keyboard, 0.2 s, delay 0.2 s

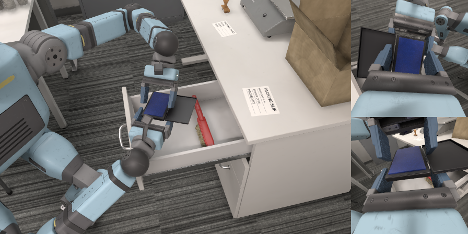R -98 696 609, 28 0 96, 96 0 -28, 88. L -89 653 631, -19 73 -66, -96 0 27, 75. Camera 1001, -4 75 65, 100 5 0

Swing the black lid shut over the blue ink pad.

R> x26 L> x4
